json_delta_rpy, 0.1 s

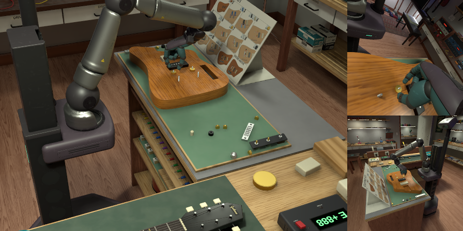R 455 114 952, 0 1 -100, -72 69 1, 14, tips 15 27 124, 15 67 125, 6 44 74, -10 40 66, -22 39 60. Base. Camera -184 -1321 1831, 33 74 -58, 92 -39 2

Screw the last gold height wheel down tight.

{"arm": {"grip": 0.13}}
